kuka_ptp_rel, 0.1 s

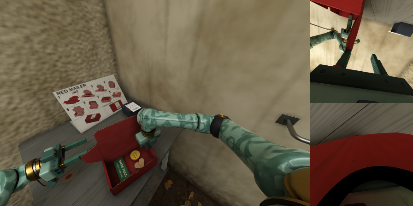R joints 67 35 -70 107 103 -117 95, 465 -148 66, 4 2 -100, 17 -99 -1, 8. L joints 32 34 -25 91 144 -70 121, 514 115 169, 17 -99 0, 99 17 -3, 59. Torso joints 302. Base. Head -26 34. Camera 160 -38 557, 75 -36 -56, -43 -90 0

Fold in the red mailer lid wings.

R: GRIP(0.0)
L: PTP_REL {A1 -1.41, A2 0.50, A3 0.08, A4 2.38, A5 -0.92, A6 1.50, A7 0.13}
L: GRIP(59.6)
